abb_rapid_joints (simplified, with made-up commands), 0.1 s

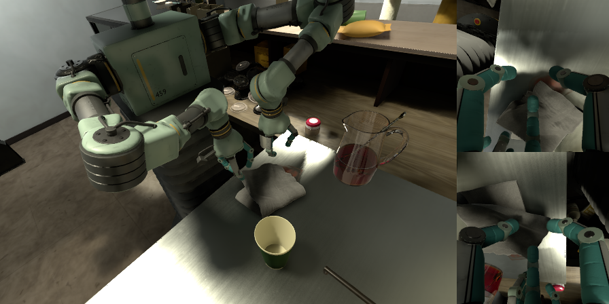R joints 90 7 -107 127 -141 91 131, 344 44 978, 19 13 -97, -82 56 -8, 43, tips 0 -30 147, 26 15 147, -26 15 147. L joints 105 35 -125 132 -121 85 123, 352 199 985, -3 16 -99, 60 79 11, 50, tips 0 33 147, 29 -17 146, -29 -16 147. Torso joints 464. Camera 769 -218 1519, -65 35 -68, 59 79 -15
T_ROB_R: MoveAbsJ [89.9,7.3,-107.0,126.7,-141.4,90.5,130.9], v10, fine, tool0;
T_ROB_R: g_MoveTo 43.4;
T_ROB_R: Set_thumb [0.0,-29.7,146.7];
T_ROB_R: Set_index [25.7,15.1,146.8];
T_ROB_R: Set_middle [-25.5,15.0,146.7];
T_ROB_L: MoveAbsJ [104.8,35.3,-124.8,132.2,-121.1,84.9,122.8], v10, fine, tool0;
T_ROB_L: g_MoveTo 50.3;
T_ROB_L: Set_thumb [0.0,33.4,146.6];
T_ROB_L: Set_index [28.7,-16.8,146.5];
T_ROB_L: Set_middle [-28.6,-16.2,146.5];
Set_torso [463.8];

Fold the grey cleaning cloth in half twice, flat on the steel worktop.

T_ROB_R: MoveAbsJ [90.3,4.5,-107.8,125.7,-141.8,91.0,130.0], v150, fine, tool0;
T_ROB_R: g_MoveTo 44.0;
T_ROB_R: Set_thumb [0.0,-29.6,146.4];
T_ROB_R: Set_index [26.0,14.8,146.0];
T_ROB_R: Set_middle [-25.7,14.5,146.0];
T_ROB_L: Set_thumb [0.0,33.2,146.3];
T_ROB_L: Set_index [29.2,-16.8,146.4];
T_ROB_L: Set_middle [-28.5,-16.0,146.6];
